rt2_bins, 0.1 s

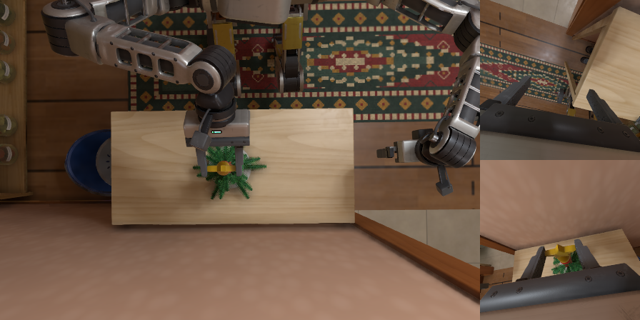R 482 -116 1123, 74 -4 -67, -5 -100 -1, 56. L 475 318 923, 0 0 -100, 0 -100 0, 110. Camera 478 -62 1836, -1 -2 -100, 7 100 -3

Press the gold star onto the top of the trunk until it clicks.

0 128 128 132 128 126 128 149 128 128 128 128 128 128 0
